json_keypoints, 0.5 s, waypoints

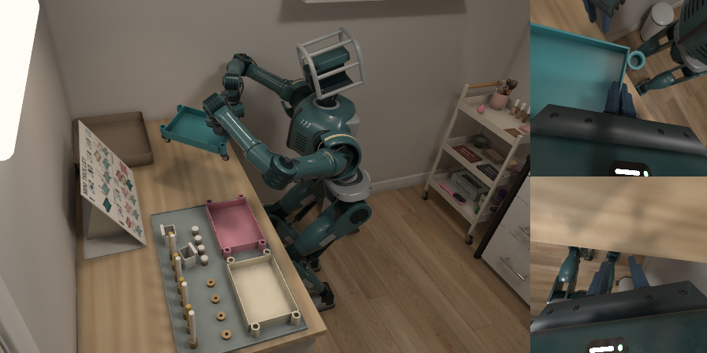R 372 -127 152, 1 0 -100, 48 -88 0, 34. L 407 62 244, -29 -46 -84, -83 56 -2, 3. Base. Camera 592 1320 1049, -20 -76 -61, -98 21 7
{"right": {"points": [371.1, -127.7, 271.8, 359.2, -103.6, 151.8, 385.4, -151.0, 151.9]}, "left": {"points": [441.9, 117.6, 344.8, 397.5, 68.6, 244.1, 416.3, 55.8, 244.6]}, "base": [0.0, 0.0, 0.000]}

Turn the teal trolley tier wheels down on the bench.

{"right": {"points": [370.9, -127.8, 271.9, 359.0, -103.7, 151.9, 385.2, -151.1, 152.0]}, "left": {"points": [438.1, 123.6, 230.2, 397.5, 112.9, 117.3, 406.3, 94.9, 117.6]}, "base": [0.0, 0.1, 0.000]}
